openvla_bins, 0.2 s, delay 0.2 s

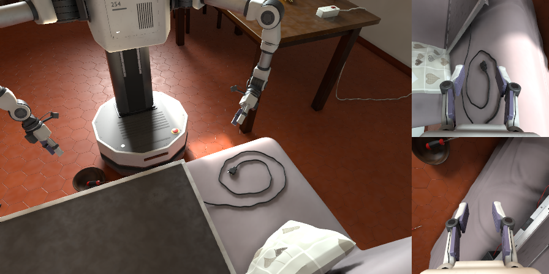R -623 60 1188, 29 73 62, 86 9 -50, 40. L 144 -71 1311, -48 85 -19, -29 5 96, 53. Camera 1465, 7 -68 -73

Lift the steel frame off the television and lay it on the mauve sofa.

128 131 126 103 84 117 106 136 132 101 112 161 124 140
